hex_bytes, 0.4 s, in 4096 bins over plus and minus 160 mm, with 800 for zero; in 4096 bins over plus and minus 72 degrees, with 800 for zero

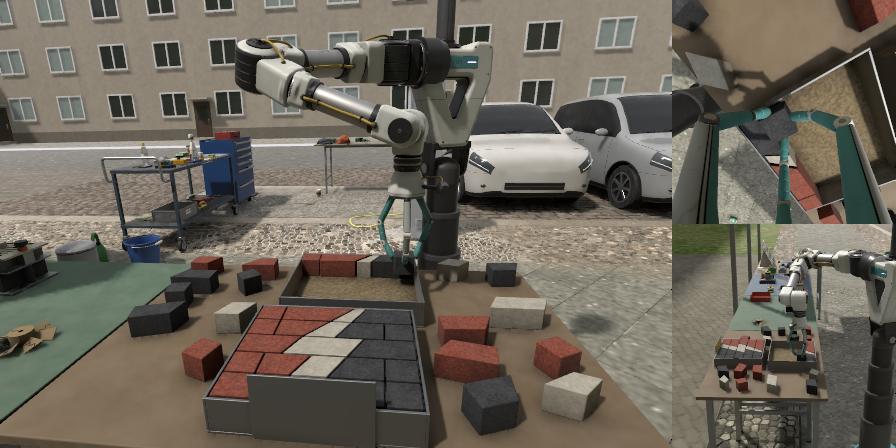R 153 318 797, 0 100 0, -92 0 -39, 39, tips 0 -30 199, 14 9 199, -27 16 199. Base. Camera 404, -1 28 96, 100 2 0

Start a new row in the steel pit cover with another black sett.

7E57C9886800800800DD18008008008128018018017F4800800800800
